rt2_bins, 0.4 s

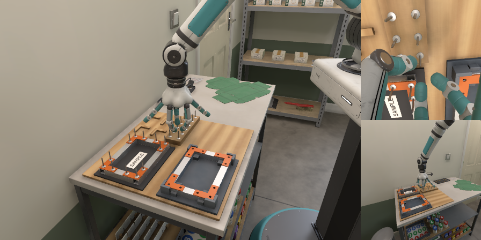R 622 -14 86, 0 1 -100, -15 99 1, 28, tips 0 -22 146, 112 -37 130, 13 18 146, -13 18 147, -109 -35 133. Base. Camera 576 779 560, 4 -87 -50, -100 -3 -3

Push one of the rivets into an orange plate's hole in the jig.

0 128 127 127 128 128 127 216 128 131 128 127 129 129 126 126 128 130 125 128 128 128 128 128 128 128
